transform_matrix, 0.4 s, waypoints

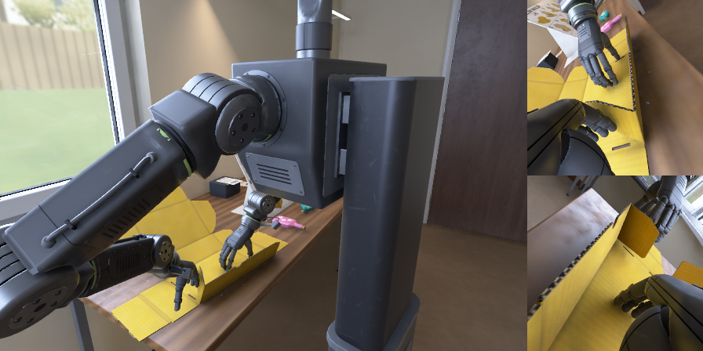R 341 -69 13, 7 1 -100, 9 100 2, 80, tips 13 -7 104, 18 86 105, 4 86 105, -11 86 102, -23 84 88. L 303 150 49, 0 0 -100, -43 90 0, 79, tips 13 7 104, 17 -83 106, 3 -85 105, -11 -87 102, -23 -86 87. Base. Camera -269 504 552, 63 -72 -29, -75 -66 -1
right matrix: -0.993 0.095 0.067 0.341 0.096 0.995 0.014 -0.069 -0.066 0.020 -0.998 0.013; gripper: 0.080; thumb: 0.013 -0.007 0.104; index: 0.018 0.086 0.105; middle: 0.004 0.086 0.105; ring: -0.011 0.086 0.102; little: -0.023 0.084 0.088
left matrix: -0.903 -0.430 0.000 0.303 -0.430 0.903 0.000 0.150 0.000 0.000 -1.000 0.049; gripper: 0.079; thumb: 0.013 0.007 0.104; index: 0.017 -0.083 0.106; middle: 0.003 -0.085 0.105; ring: -0.011 -0.087 0.102; little: -0.023 -0.086 0.087
base: 0.000 0.000 0.000

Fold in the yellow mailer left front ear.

right matrix: -0.994 0.092 0.059 0.340 0.092 0.996 0.001 -0.070 -0.058 0.007 -0.998 0.003; gripper: 0.079; thumb: 0.013 -0.003 0.105; middle: 0.004 0.092 0.106; little: -0.024 0.086 0.087
left matrix: -0.904 -0.426 -0.002 0.277 -0.427 0.904 0.002 0.109 0.001 0.003 -1.000 0.055; gripper: 0.080; index: 0.017 -0.086 0.105; middle: 0.003 -0.086 0.105; ring: -0.011 -0.086 0.102
